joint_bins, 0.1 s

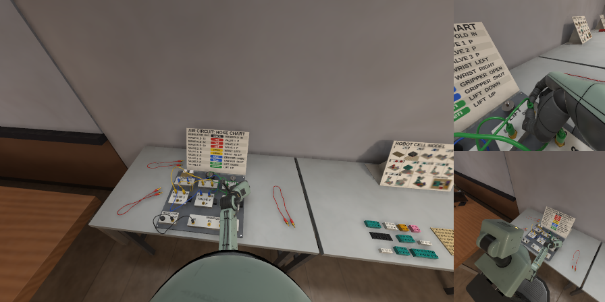R joints -2 0 96 -28 -48 91, 669 -25 55, 61 28 -74, 42 -91 0, 0, tips 21 42 128, 26 68 131, 8 52 82, -13 49 74. Torso joints 755. Base. Head 3 44. Camera 112 5 889, 72 4 -70, 5 -100 0

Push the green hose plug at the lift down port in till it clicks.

128 128 126 127 129 129 0 128 128 128 128 128 128 128 128 127 128 128 127 128 128 128 128 128 128
